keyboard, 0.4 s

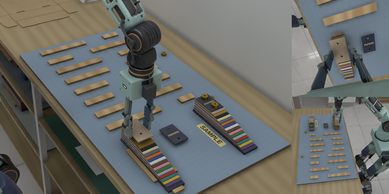R 22 803 939, 0 100 0, 83 0 56, 49. Base. Camera 894, 3 60 80, 100 -5 0

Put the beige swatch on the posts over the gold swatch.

> d1 f4 x4
